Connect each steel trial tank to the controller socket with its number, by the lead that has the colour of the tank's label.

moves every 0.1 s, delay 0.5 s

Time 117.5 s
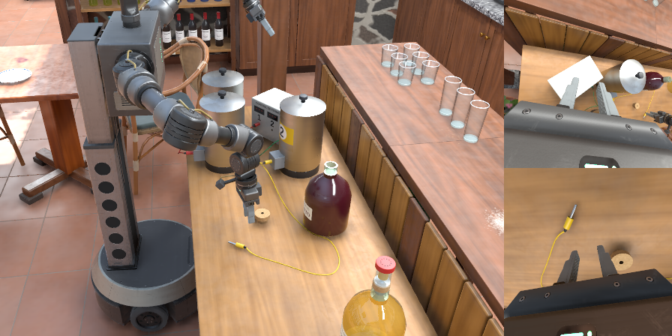C533 R495771589505600491473510596034e452670563 L518678770558579480497478402034e447625836

R492502488503518509500
R492502489503518509500
R492502489503517510500e506502506
R491501490503517510500e510502505
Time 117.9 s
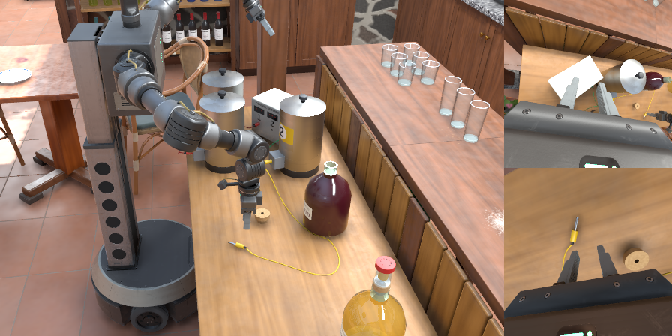C533 R493773585494600497494503600034e452671563 L518678770558579480497478402034e447625836

R493500491503516509500
R494500493502513507500
R496500495501509505500
hold
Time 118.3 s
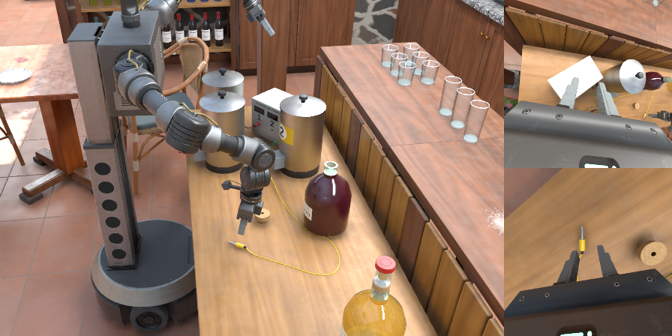C533 R489774580480598505522499598034e454672564 L518678770558579480497478402034e447625836

hold
hold
R500507501500499500500
R501515501
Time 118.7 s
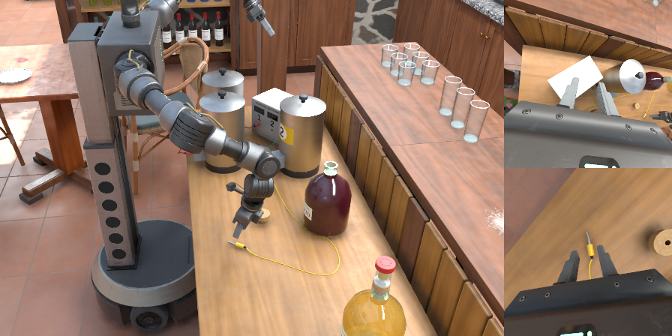C533 R487774576470594514541500591034e456674566 L518678770558579480497478402034e448625836

R502523502501498500500
R503526502501498500500
R502525501
R501520500
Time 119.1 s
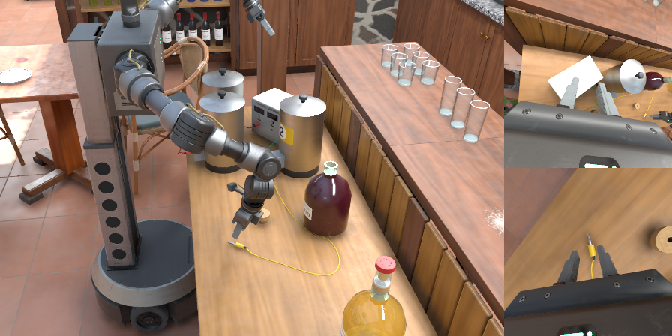C533 R487774576469594514543500590034e457674567 L518678770558579480497478402034e448625836

R500514500
R500510500
R500507500
R500505500
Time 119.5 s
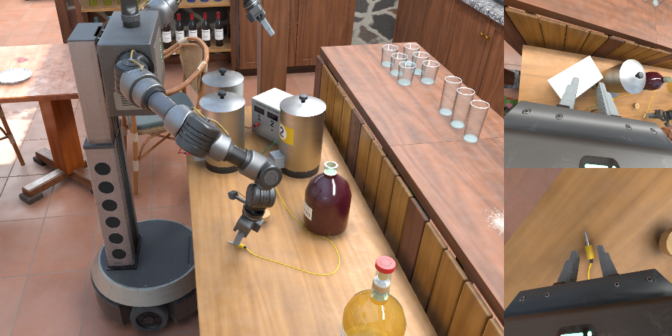C533 R487782577469594515541499591034e460679569 L518678770558579480497478402034e448625836

hold
R500501500500499500465
hold
R500501500500500500500
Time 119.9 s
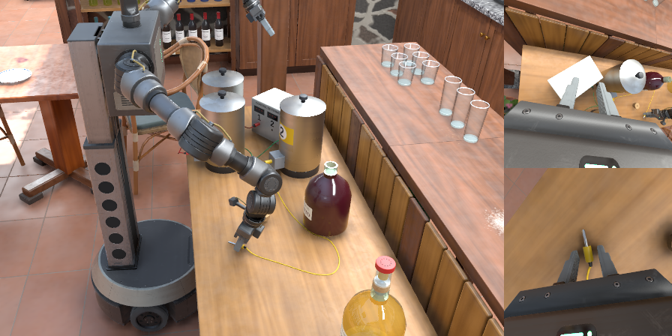C533 R488789577469594515541499591034e462683572 L518678770558579480497478402034e448625836

hold
hold
hold
hold
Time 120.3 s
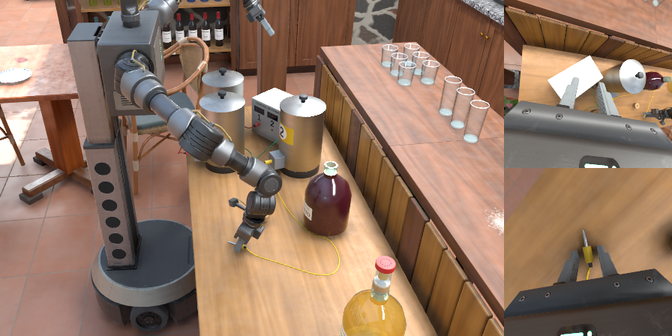C533 R487789576469594514541500591033e462684572 L518678770558579480497478402034e448625836

hold
R505496505500496498500
R511491510499492495500
R518484515498487492500
R521479518497484490500
R523476520497482490500e502478500
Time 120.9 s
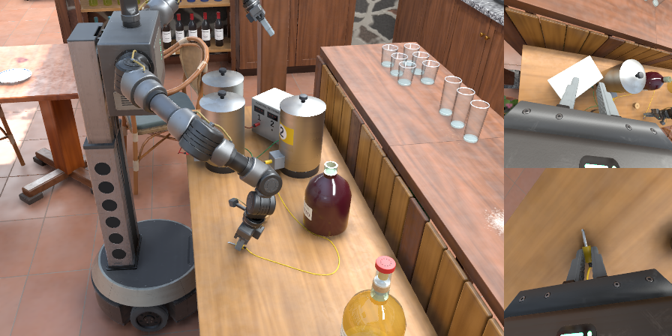C533 R487789576469594514541500591013e462684572 L518678770558579480497478402034e448625836

R523476520498482490500
R523476521498482490500
R522477522498482490500
R521476523498482490500
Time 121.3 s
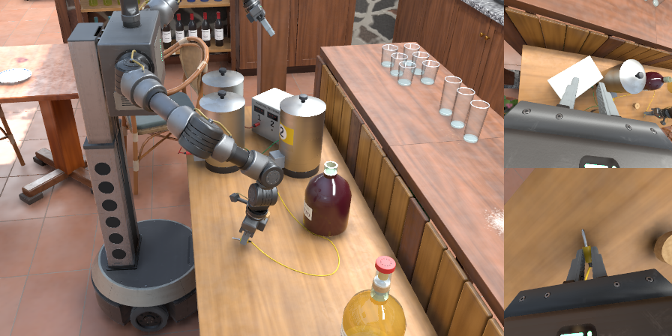C533 R493785581475596509529499596013e462681571 L518678770558579481497478402034e447625836

R519477523498482490500
R519477524497482491500
R518477525497481491500
R517477526497481492500
